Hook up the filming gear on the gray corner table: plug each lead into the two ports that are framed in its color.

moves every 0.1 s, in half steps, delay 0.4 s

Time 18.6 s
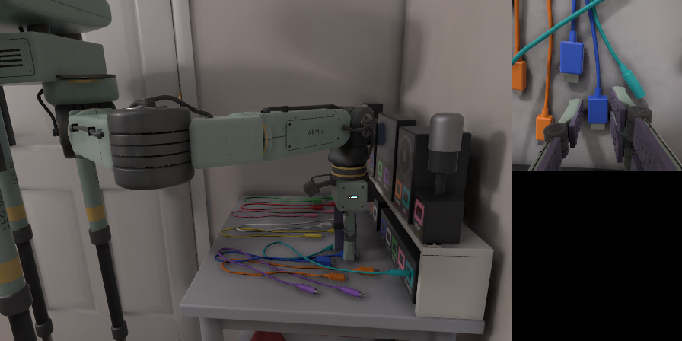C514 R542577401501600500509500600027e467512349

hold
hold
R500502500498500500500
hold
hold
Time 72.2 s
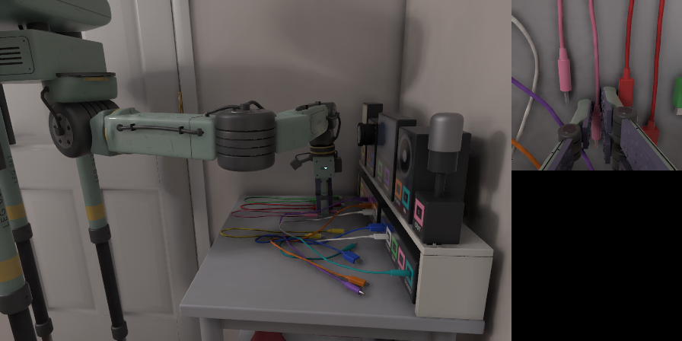C514 R543578459504600499516500599009e494516382

R503468388500500500500e446488420
R511486366500500498500e434496412
R511496366e432504420
R513498366498500498500e430502428
R511498366498500498500e430502436
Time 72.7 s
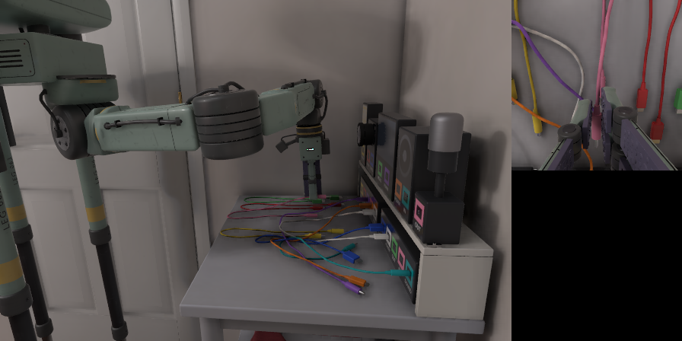C514 R534563449506600499516500599009e488509373

R511498364498500498500e432504444
R513500366498500498500e432506450
R519512370500500498500e444510462
R527524380500498498500e460516474
R532536418
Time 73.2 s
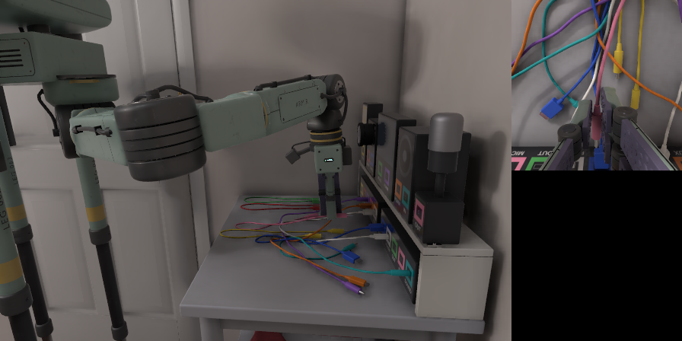C514 R537562416508600499515500599009e469509352

R530542460498500498500
R520530490
hold
hold
hold
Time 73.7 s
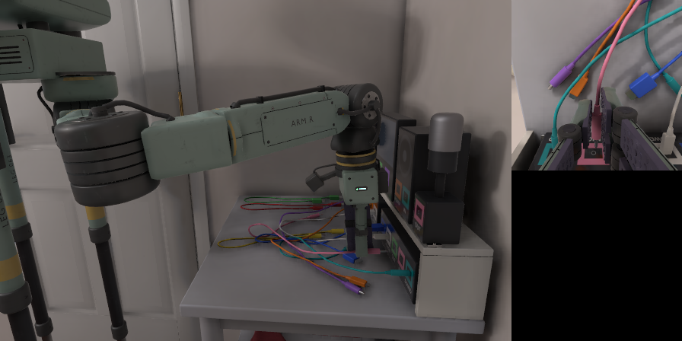C514 R543568383509600500514499599009e457513343

R500500500
R504500500498498498500
R508498500498496498500
R510498500
R510500498
R510500498
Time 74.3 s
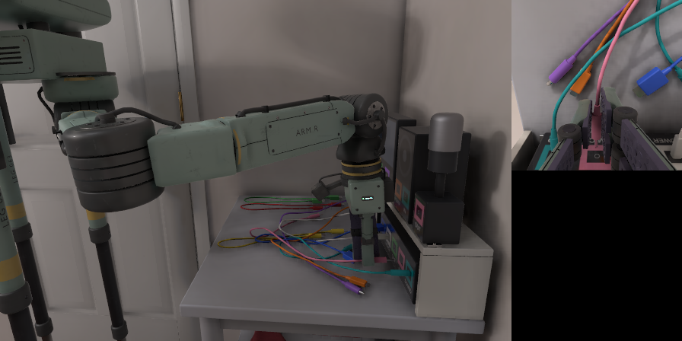C514 R545570383510600499515500599009e458514343

R510500500
R510500500500500496500
R510498498500500494500
R510496498500500494500
R512496498498500492500
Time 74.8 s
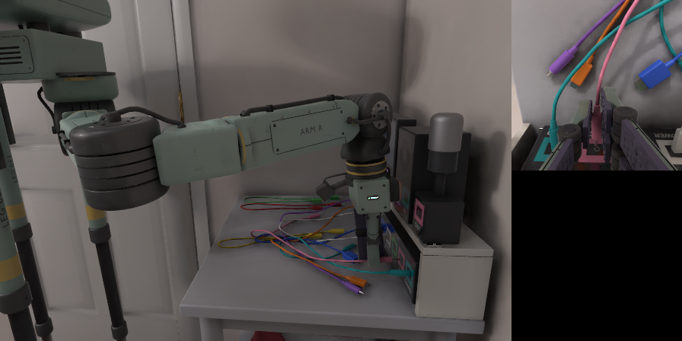C514 R547570382510599498513501599009e460514344

R514496498498500492500
R514494498500500492500
R516494496500500492500
R520494496498500492500
R522494496
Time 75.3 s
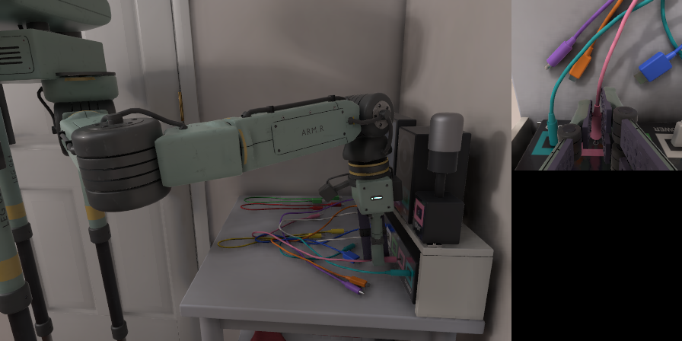C514 R549570382513599498513500599009e460515345

R502502500500500500500
hold
hold
hold
hold
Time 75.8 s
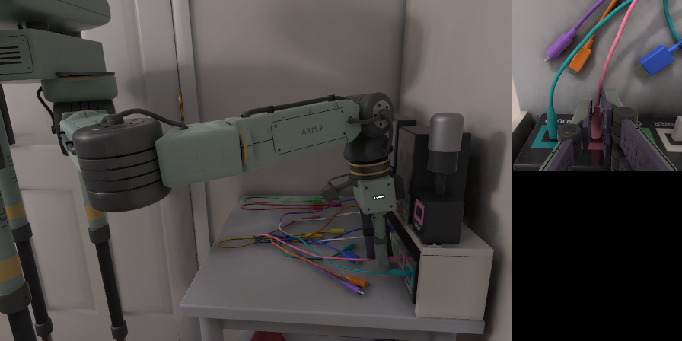C514 R551569382515599497512501599009e460515345

hold
R500500500500500500500
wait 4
R500500500500500500518
hold
hold
hold
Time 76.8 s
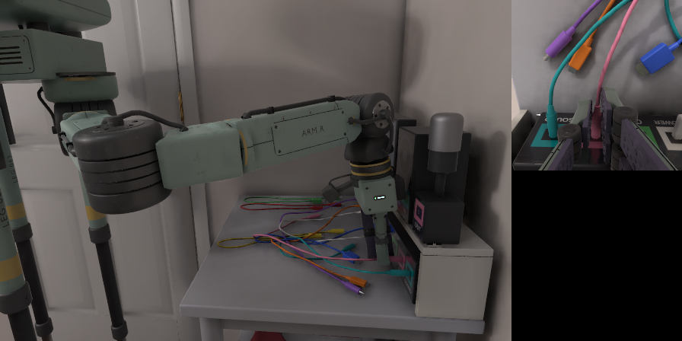C514 R551570382516599498512500599009e460515345

hold
hold
R490486502500500502500
R470462504
R450448516500496502500
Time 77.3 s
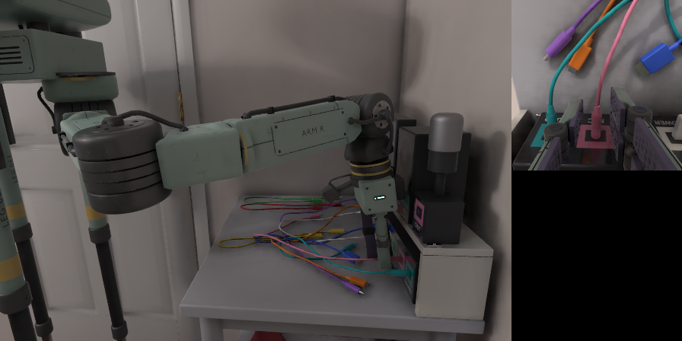C514 R551570382516599498512500599027e460516345

R432448540500486504500e468474482
R434462570500476506500e490478494
R453484598500470506500e520486512
R475500620500466506500e548494528
R485506626500464508500e566500542
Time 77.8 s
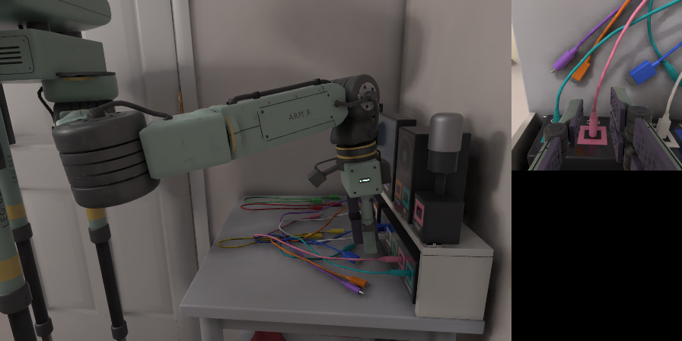C514 R543561384515599498510500600027e457513343

R487506626500464508500e572498550
R487506622500466508500e570498556
R487506624500466506500e572498562
R489506622500468504500e568496568
R489504614500474504500
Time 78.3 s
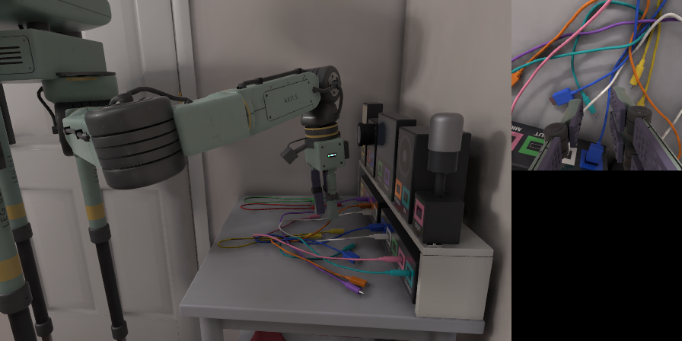C514 R534558413510600501480501598027e463509347

R491504588500482504500
R494502560500488502500
R498502524
hold
R500500500
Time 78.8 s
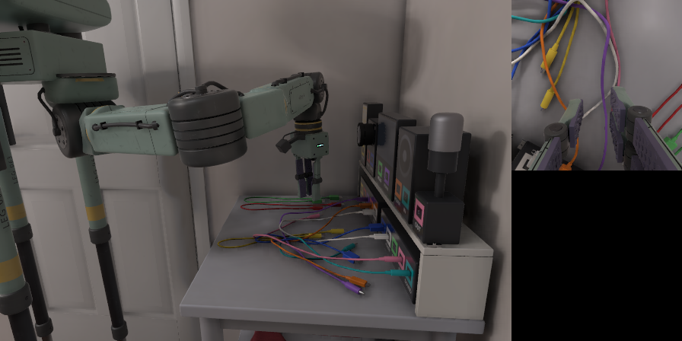C514 R530560445504600502454500589027e482508364

hold
R502500502500500500473
R506502504500502500500
R512508508502508498500
R520514516502516498500
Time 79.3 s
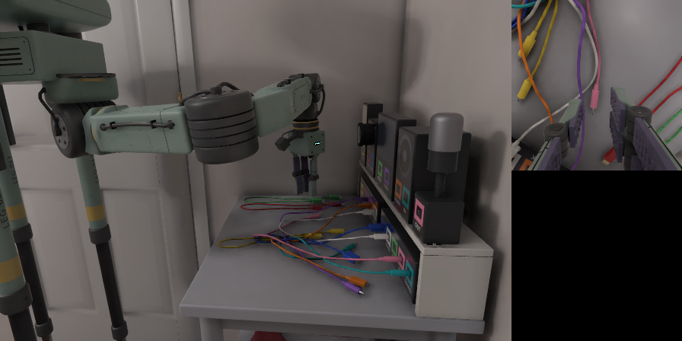C514 R530560450503600502451500587027e486509369

R522522518502518498500
R516532512500512498500
R508540504500508498500e504514504
R502542500e500514498
R500540500
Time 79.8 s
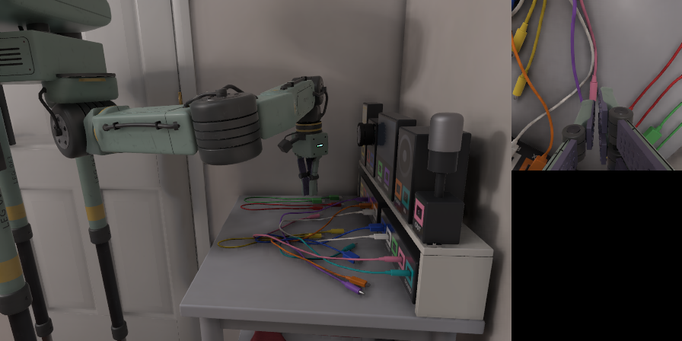C514 R532562452504600502456500590003e488510371

R498532500
R500518500
hold
hold
hold
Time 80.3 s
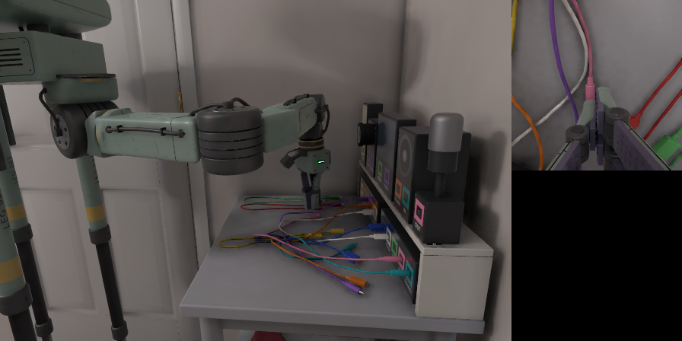C514 R535573454505600502462500593000e489514373

hold
hold
R500502500
R500504500
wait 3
R502500498500500500515
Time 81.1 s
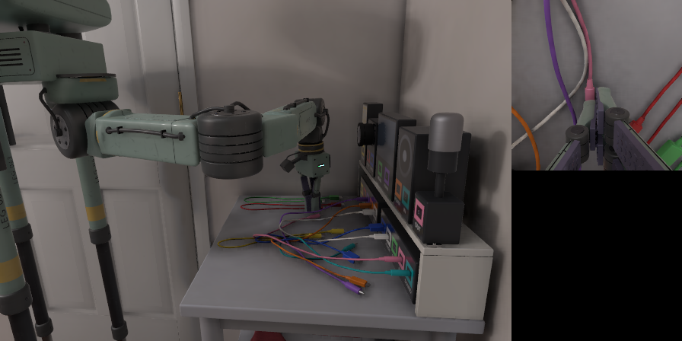C514 R535575454505600502462500593000e489516373

R504500494
R504500494
R504500494
R502508496
R500516498
R500516500
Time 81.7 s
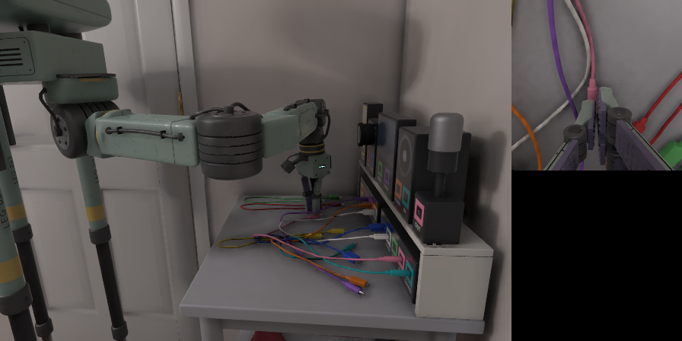C514 R535575453505600502462500592002e488516373

R500510500
R492504498
R482502494
R478502490
R478502490
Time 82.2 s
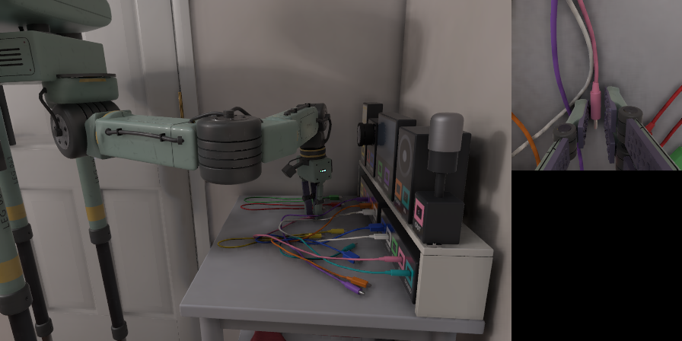C514 R535578452505600502462500593015e488517372

R486504494
hold
hold
R498504500500500502485
Re500494500
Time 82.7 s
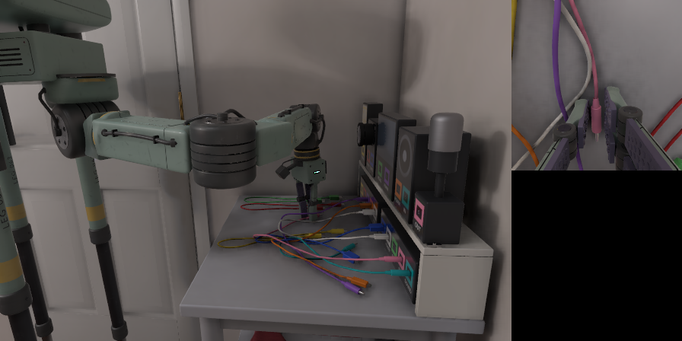C514 R531578451506600503462500593015e486518369

hold
hold
hold
hold
hold
hold
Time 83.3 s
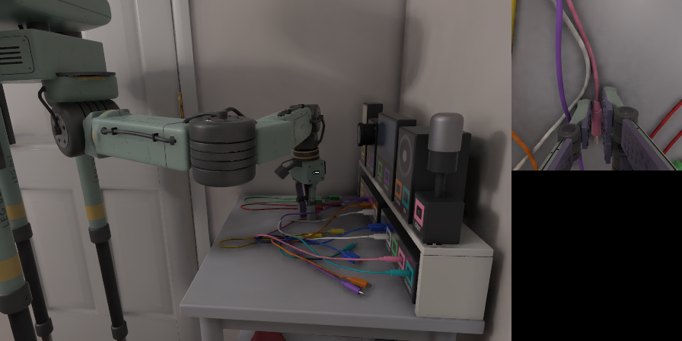C514 R531578451505600503462499593010e486517369

R502476500
R502444498
R500408498500506498500
R500392492500512498500e496442496
R504388470500514498500e488438486
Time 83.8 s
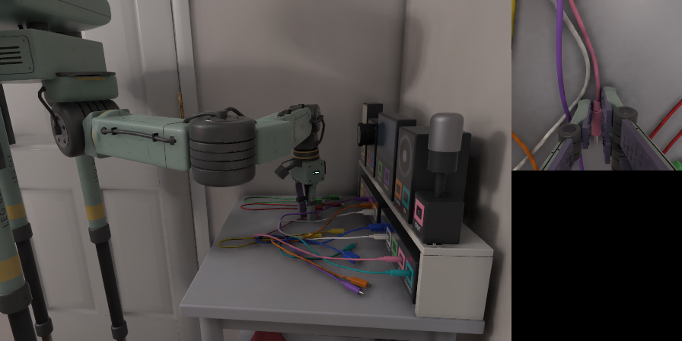C514 R531578451505600503462499593009e486517369

R506402446500516500500e474450472
R508424418500518500500e460466454
R509450398500518498500e448482444
R511470386500518498500e442492440
R511478386500518498500e442496446
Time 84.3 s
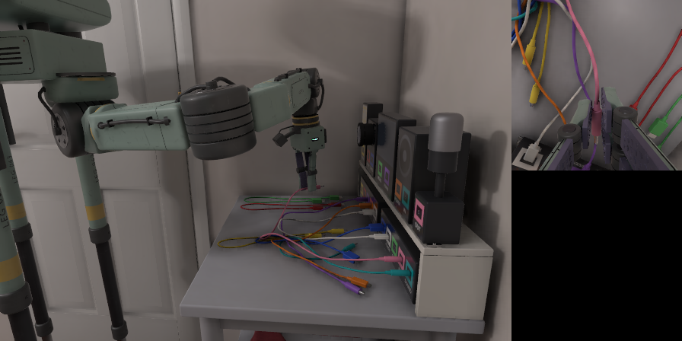C514 R531555448507600502468500595009e485506368

R509482384500520498500e442496450
R509482386500520498500e444498456
R511482382498520498500e446496462
R511482382498518498500e450496468
R511482382498518498500e454496472
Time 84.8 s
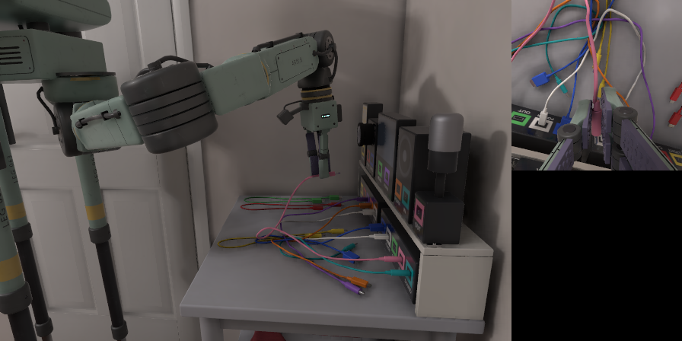C514 R534541421509600502485499599009e471501353

R511484384500516498500e460496478
R519496386500516498500e472502484
R527512396498514498500e484508490
R530530434498508498500e500510498
R530536466498504498500e508516502
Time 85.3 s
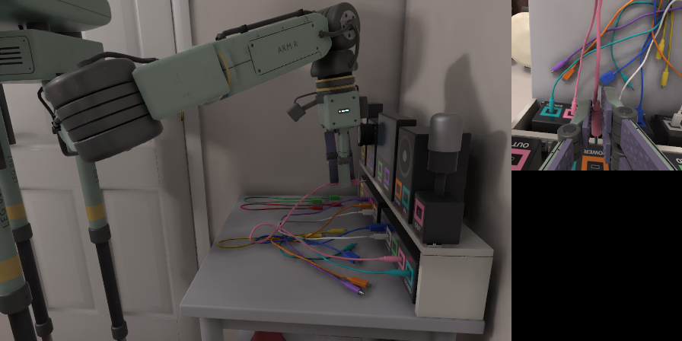C514 R536536389511599500503499600009e456500343

R518526490
R506510498
hold
hold
hold
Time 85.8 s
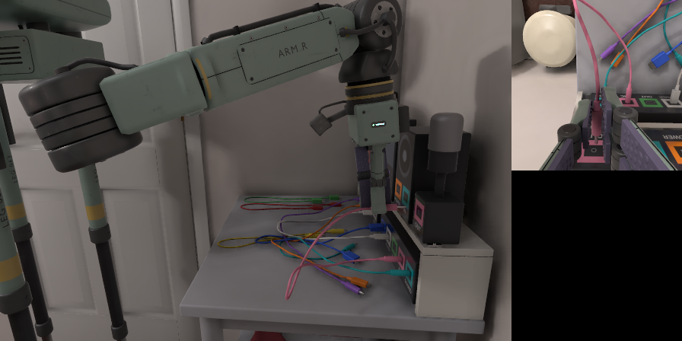C514 R542539368511599499513499599009e453503341

hold
hold
hold
hold
hold
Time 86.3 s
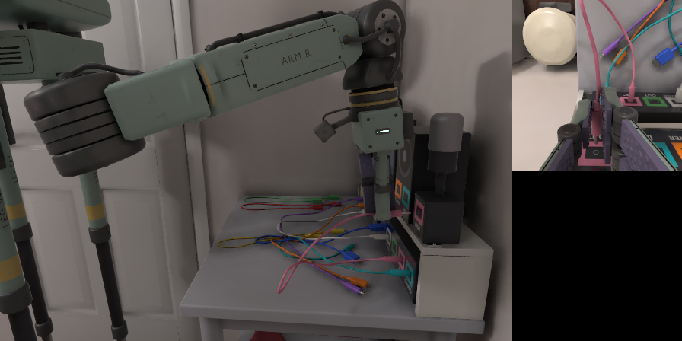C514 R544541367512599499513500599009e453503341

hold
hold
hold
R504498500500502502500
R508498500
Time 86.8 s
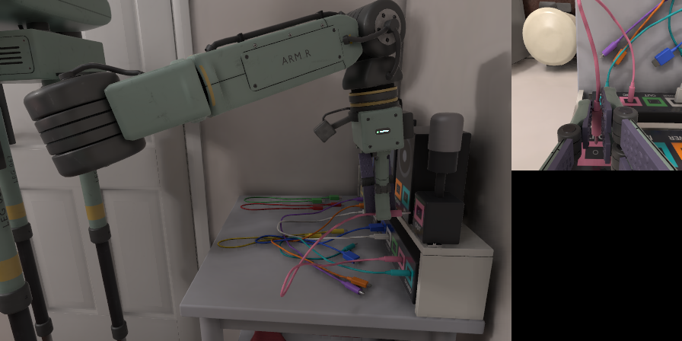C514 R544541367512599499513500599009e453503341

R510498500
R510500500
R510500498
R510500498
R510500498498500498500
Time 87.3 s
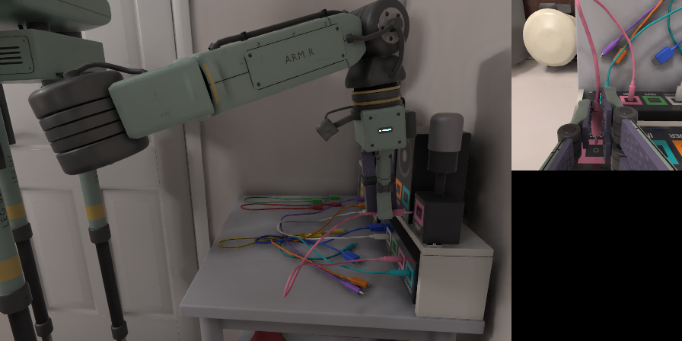C514 R545541367511599499514500599009e454503342

R510498498498500494500
R510498500498500492500
R512496500500500490500
R514494498500500490500
R514494498500500488500
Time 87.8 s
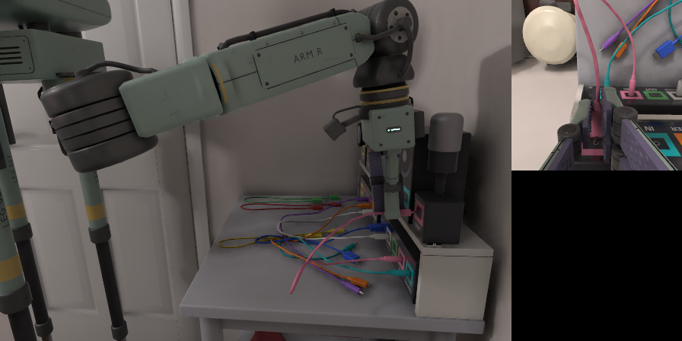C514 R547541366511599498514500599009e456503343

R516494498498500488500
R520494498498500490500
R522494498
R524494496500500492500
R522496498
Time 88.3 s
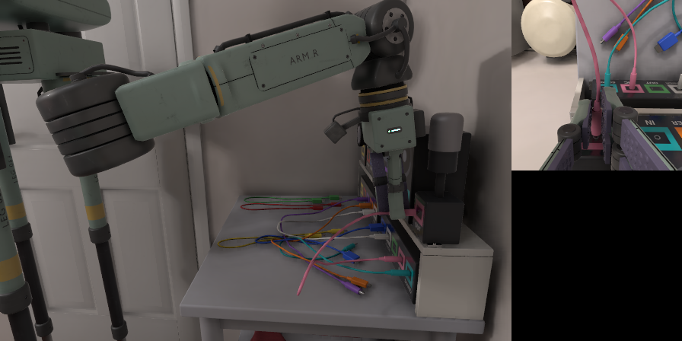C514 R549541366516599498514500599009e455504342

R500502500500500500500
hold
hold
hold
hold
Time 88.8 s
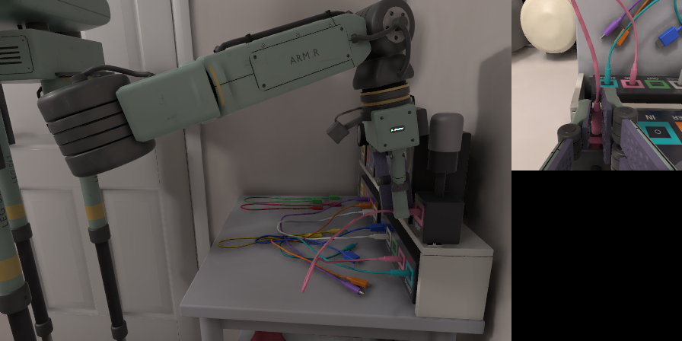C514 R550541366518598498513500599009e456504343

hold
R502502500500500500518
hold
hold
hold
hold
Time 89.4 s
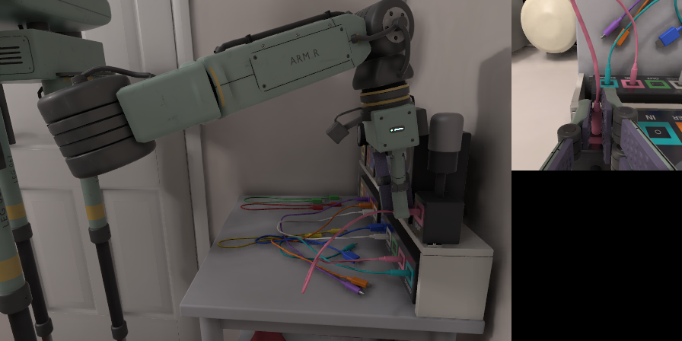C514 R550541366518598497513500599009e456504343

hold
R494492502
R480468504
R458454506
R424460512500500502500e448482476
R408476531e440488474
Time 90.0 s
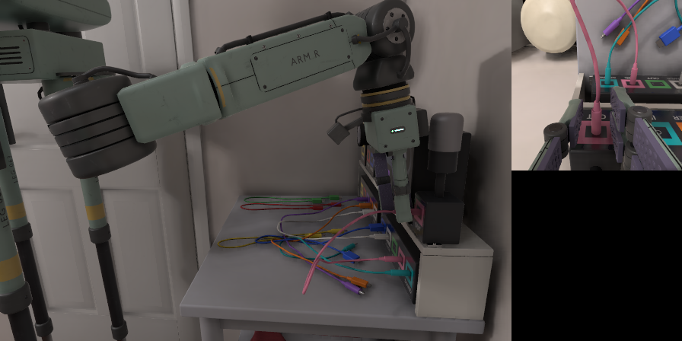C514 R550541366518598497513500599027e456504343

R430490564500498504500e464468490
R465500596502496506500e506458510
R497502612502498508500e544464526
R515502618502498508500e570478538
R523500618502496506500e578484546
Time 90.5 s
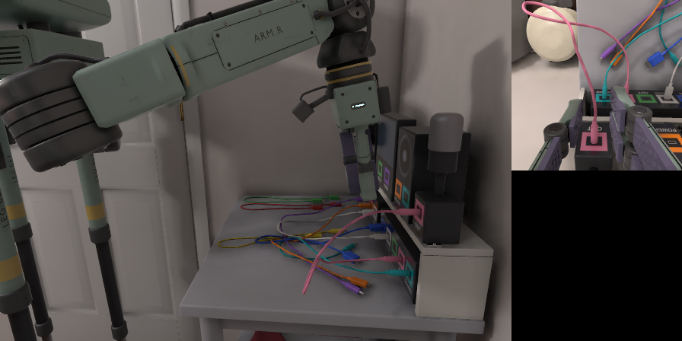C514 R538533368517598497513501599027e446501338

R523500620502496506500e580486552
R523502618502498506500e580488558
R521514612502498504500e572496558
R519540600502496504500e564512552
R516570580502496504500e552526542
